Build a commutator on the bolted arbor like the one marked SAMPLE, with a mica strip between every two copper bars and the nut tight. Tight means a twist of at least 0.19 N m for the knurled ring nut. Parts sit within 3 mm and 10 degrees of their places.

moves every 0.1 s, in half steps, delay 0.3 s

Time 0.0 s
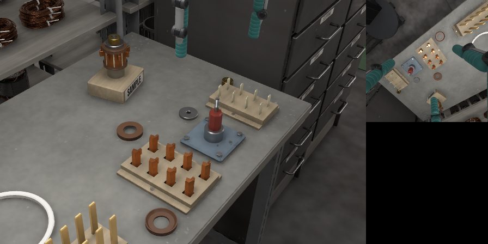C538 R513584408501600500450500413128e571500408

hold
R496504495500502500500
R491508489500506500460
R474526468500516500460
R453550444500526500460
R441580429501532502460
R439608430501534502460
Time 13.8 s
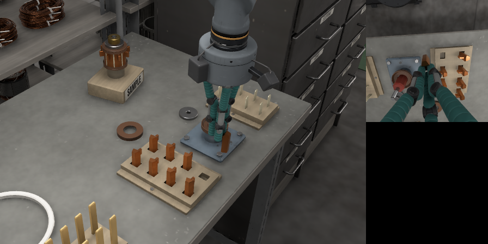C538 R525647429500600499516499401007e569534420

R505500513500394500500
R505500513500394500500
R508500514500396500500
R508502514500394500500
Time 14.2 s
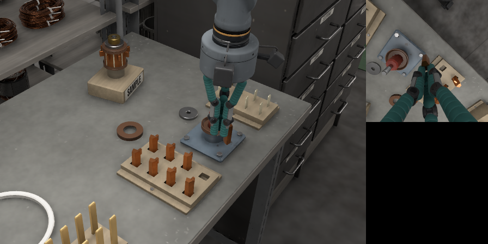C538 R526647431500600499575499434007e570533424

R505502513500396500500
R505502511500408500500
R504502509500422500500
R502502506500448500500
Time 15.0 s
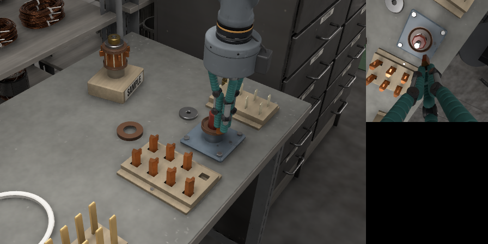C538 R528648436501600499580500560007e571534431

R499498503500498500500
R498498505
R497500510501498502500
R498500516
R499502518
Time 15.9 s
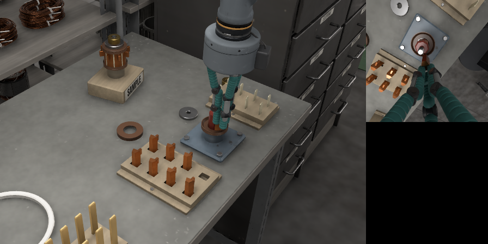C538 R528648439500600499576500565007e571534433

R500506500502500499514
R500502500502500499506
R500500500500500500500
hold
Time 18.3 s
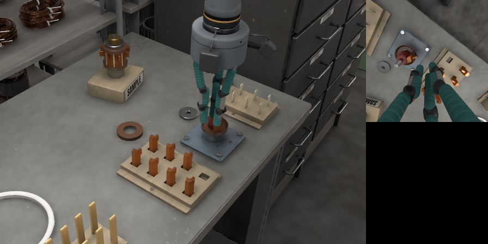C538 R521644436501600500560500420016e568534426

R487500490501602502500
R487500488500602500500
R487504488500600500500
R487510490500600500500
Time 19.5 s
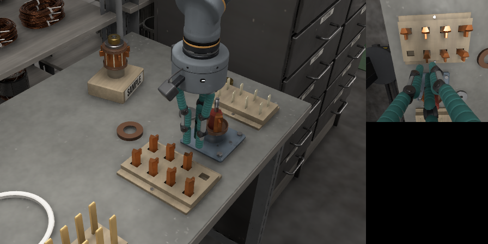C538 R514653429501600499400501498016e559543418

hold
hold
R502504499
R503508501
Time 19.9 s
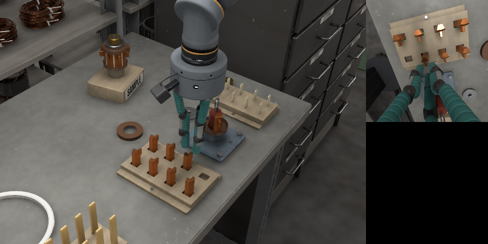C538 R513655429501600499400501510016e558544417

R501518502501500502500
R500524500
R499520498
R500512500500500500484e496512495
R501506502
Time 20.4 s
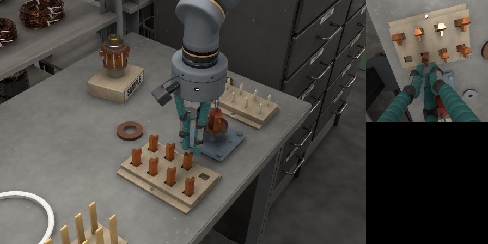C538 R514657429500600499400500509016e558545418

hold
hold
hold
hold
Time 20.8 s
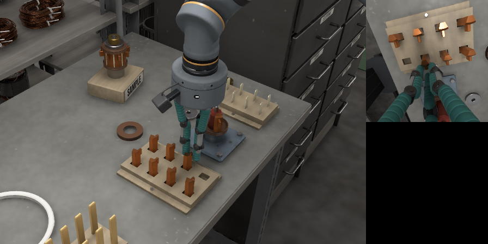C538 R514661429500600499400500510010e557547417

R499498498
R500492500
R500480500500498500500
R501460502500488500500
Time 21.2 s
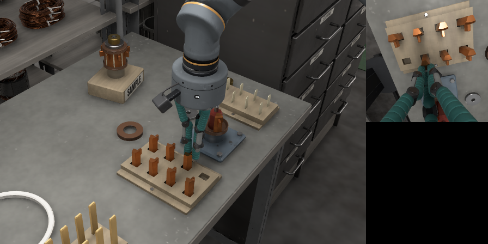C538 R514661429500600499400500509007e557547417

R501444502500476500500
R502446506500452500500
R504462509499426498500
R505482511499408498500
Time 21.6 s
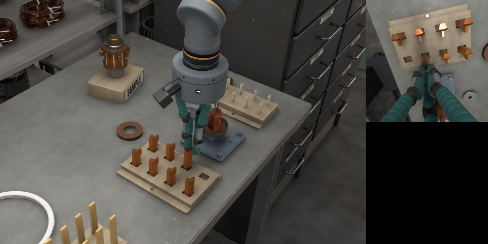C538 R513656429500600499400500505007e559545417

R505496511500398500500
R505500511500396500500
R505500511500396500500
R505500513500396500500
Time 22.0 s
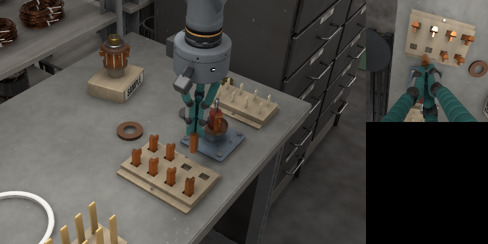C538 R514647430500600499410500456007e562540418

R503500514500396500500
R503498512500394500500
R505500511499394498500
R505500511499394498500
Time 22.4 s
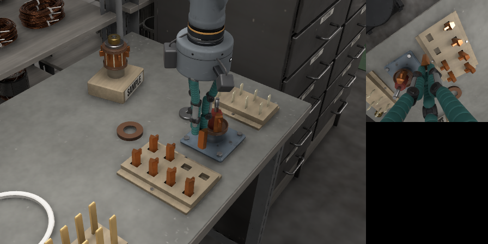C538 R515648433500600500458500409007e563539422

R505500511498394501500
R505500511498396501500
R505502513500398500500
R505504511500406500500
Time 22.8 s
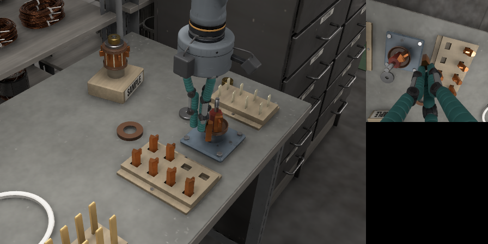C538 R516648435501600500536500407007e563539426

R504504509500422500500
R502500506500448500500
R501500502500474500500
R500500500500490500500
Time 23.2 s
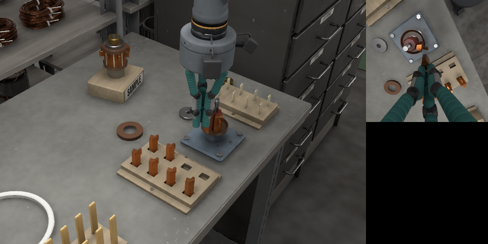C538 R517648438500600499594499465007e564538430

hold
hold
R501498502502498499500
R502498504502496499500
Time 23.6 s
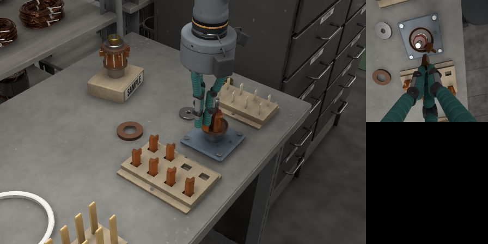C538 R517648439500600499599500490007e564539431

R506500509
R510500513
R511502515500500500500
R510506513
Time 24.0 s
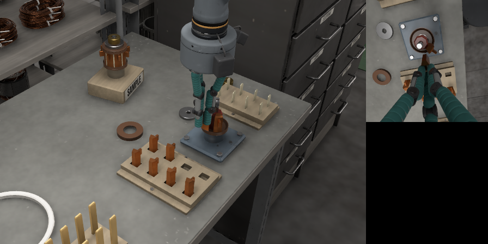C538 R517648439501600500600499492007e564539431

R506512509
R503514503
R500512500
R500506500500500500514
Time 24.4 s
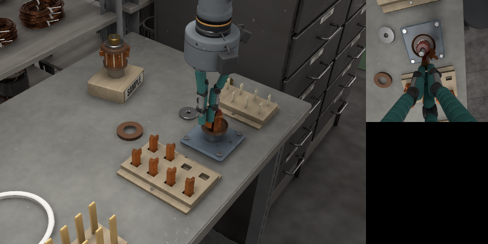C538 R519649442501600500600499492007e565538433

R500502500500500500506
hold
hold
hold
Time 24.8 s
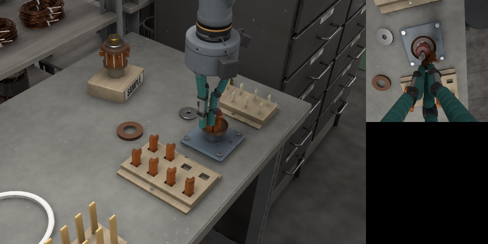C538 R520651442501600500600499492009e564539433

hold
R499498498
R498494496
R498482496
R499470498500506500500
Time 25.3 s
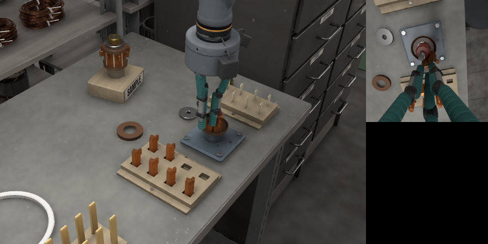C538 R520651442501600500600499492013e564539433

R496468500500522500500
R493474499500542500503
R489484494500568500500
R486494493500588500500
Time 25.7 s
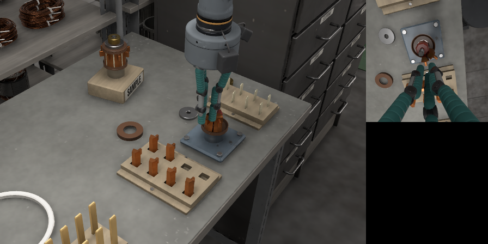C538 R519647442501600500599499489013e566538432

R484500492500596500500
R484502493500600500500e485510480
R483500494500602500500
R484500492500600500500
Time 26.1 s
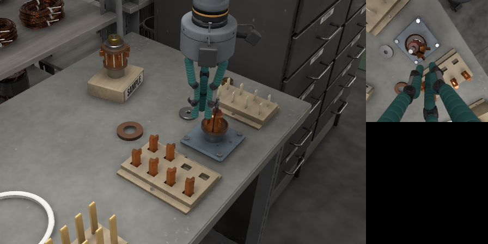C538 R517644441500600500579499439016e566537431

R484500492502600499500
R484500493503602501500
R484500492501602502500
R484500492501600502500
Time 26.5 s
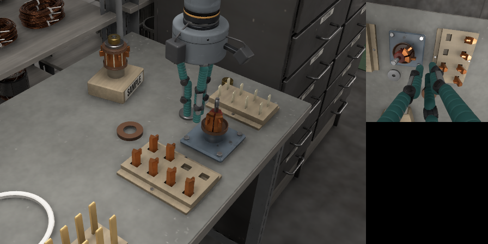C538 R513644439501600499515499401016e563539427

R482502492500600500500
R482508492500602500500
R482522492501602502500
R484538492501598502500
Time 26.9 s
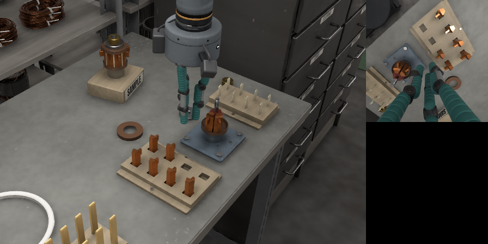C538 R510644437501600500443500418016e560542424

R486546493500588500500
R488544496500572500500
R492530497501546502500
R495512498501524502500
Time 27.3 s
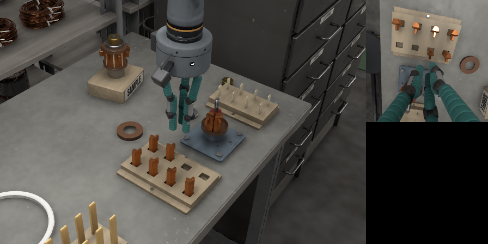C538 R506650436501600499402501479016e556546422

hold
R500500500
hold
R500500500
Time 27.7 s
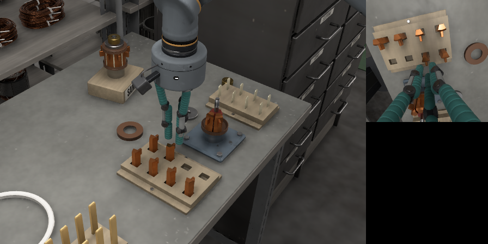C538 R504655435501600499400501509016e553551421

hold
R500504500
R500510500
R500518500
R500524500
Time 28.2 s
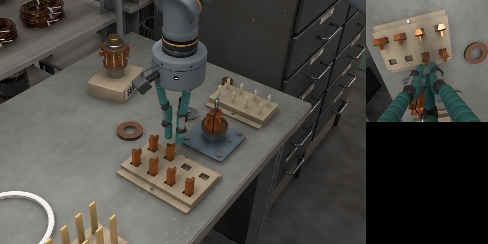C538 R505655435501600499400501509016e553551421

R500522500
R500514500501500502484
R500506500
hold
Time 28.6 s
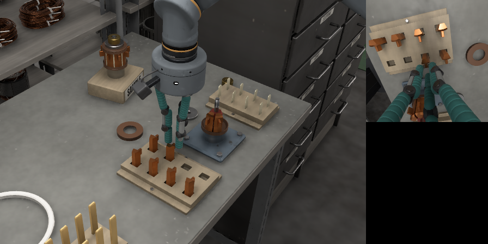C538 R505658435501600499400501509016e552553422

hold
hold
hold
R500498500
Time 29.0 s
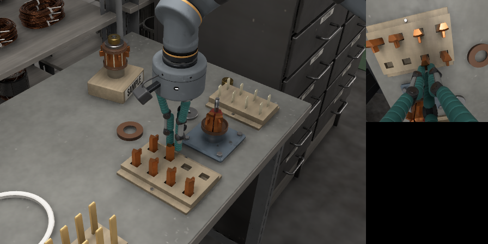C538 R505661435500600500400500509008e552553422

R500492500
R500480500
R503458501500490500500
R504442505500476500500
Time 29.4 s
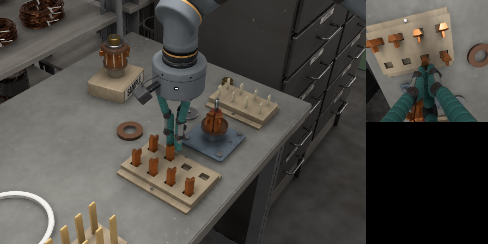C538 R504661435500600500400500509007e552553422

R506446510499450498500
R507462517499424498500
R508482519500408500500
R510494520500398500500
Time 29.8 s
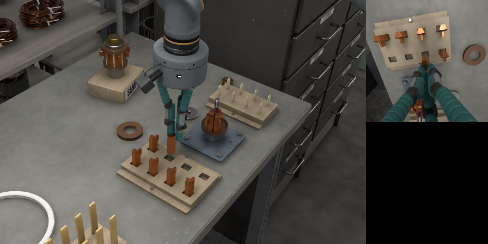C538 R505653435500600500400500500006e555549421

R511500521500394500500
R511500521499396498500
R511500521499396498500
R510500520500394500500
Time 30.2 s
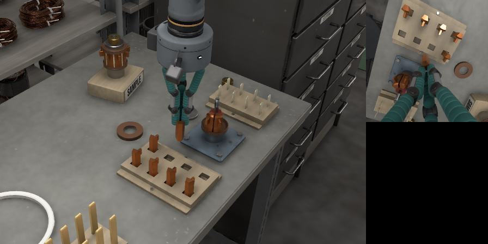C538 R507647439500600500421500439006e557545425

R510502520498394501500
R510502520499398498500
R508502520499406498500
R506502515500422500500
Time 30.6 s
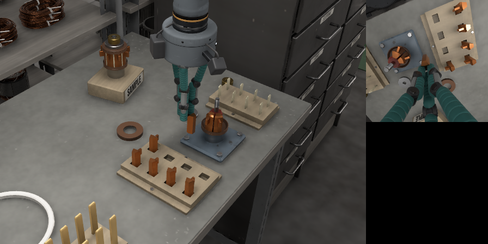C538 R509648444500600500487500401006e559544430

R506502509500448500500
R504502505500472500500e499500498
R501500502
hold
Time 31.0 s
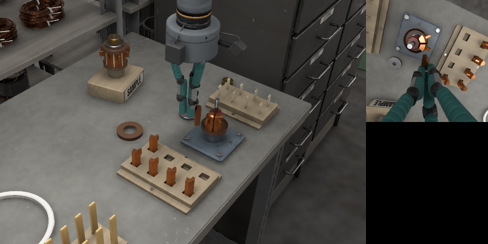C538 R511648448501600499553499415006e560544434

R500500500502500499500
hold
hold
R503498501500498500500
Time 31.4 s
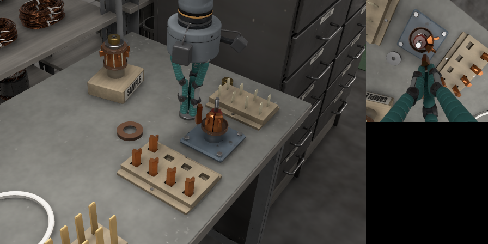C538 R511648448501600499564499423006e560544434

R505498502
R510500503
R516500502
R518502501
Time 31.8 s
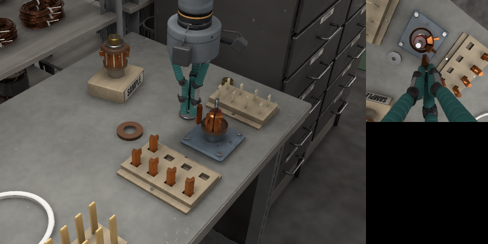C538 R511648448501600500564499423006e560543434

R516504502
R512510502
R505514502
R502514499
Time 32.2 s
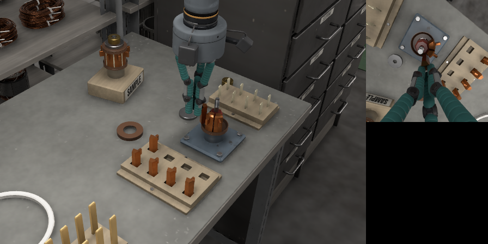C538 R514649449501600500564500423006e561542434

R500508500498500501514
R500502500498500501506
hold
hold
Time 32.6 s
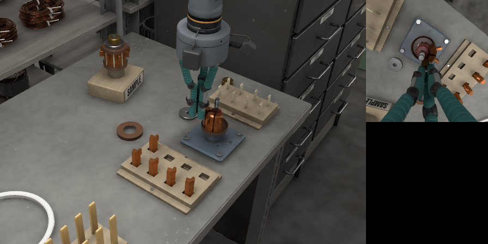C538 R515651449501600500564499423006e561542435

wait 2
R497500499
R497496499
R497482499
R497470499500504500500
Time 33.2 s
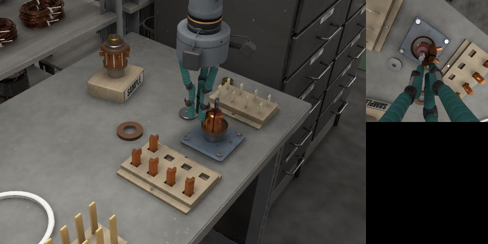C538 R515651449500600499564499423013e561542435

R495468498500520500500
R490474496500538500503
R482486492502562499500
R475496491502584499500
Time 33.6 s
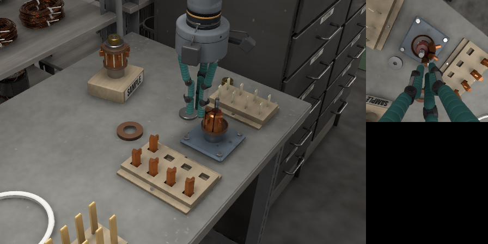C538 R515649449500600499564499423013e562541435

R472500490500596500500
R472500490500600500500
R472500490500600500500
R469502489501600502500
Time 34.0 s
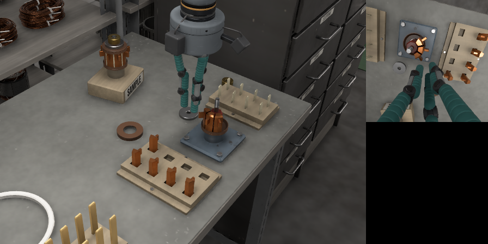C538 R511644447501600500524499403016e561542432

R469504489501602502500
R471508488500602500500
R471522488500602500500
R470536491501600502500
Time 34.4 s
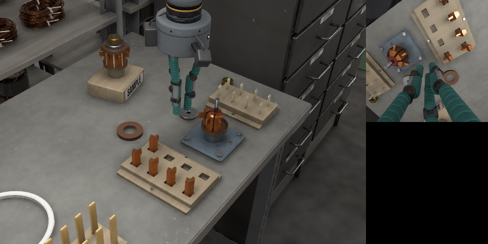C538 R506644446501600499460500408016e557546430

R473544492501588502500
R477540492501572502500
R486528493501548502500
R492514497501524502500
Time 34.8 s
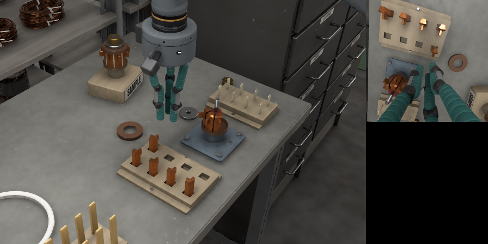C538 R499649443501600499404501471016e551553428

hold
R498500501500502500500
hold
hold
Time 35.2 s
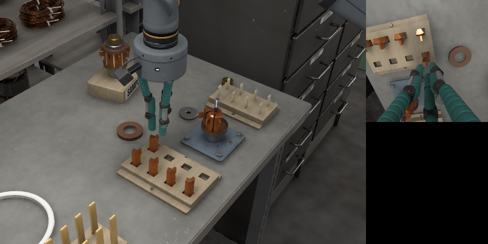C538 R496655441501600499400501507016e548559426

R503504501
R501510502
R500518500
R500524500
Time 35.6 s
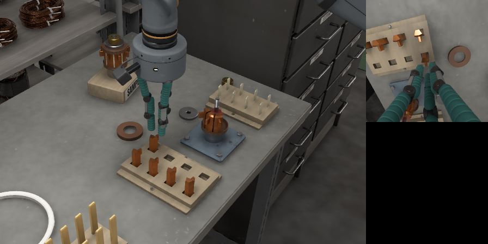C538 R495655441501600499400501510016e548559426

R500520500
R498512501501500502484
hold
R500502500
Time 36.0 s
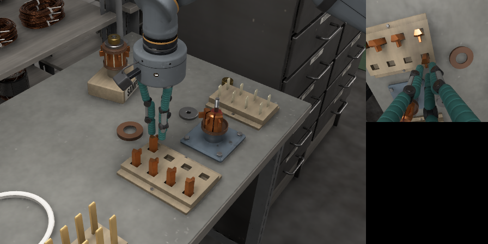C538 R496659441501600499400501509016e547561427

hold
hold
hold
R503498501
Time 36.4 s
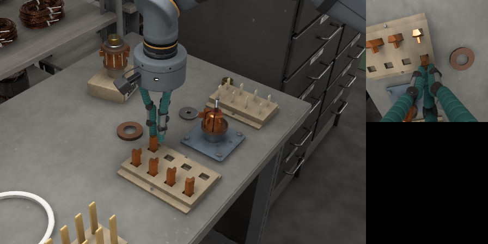C538 R495661441500600500400500509008e547561427

R503492501
R501480502500498500500
R502458506500490500500
R505440513500478500500
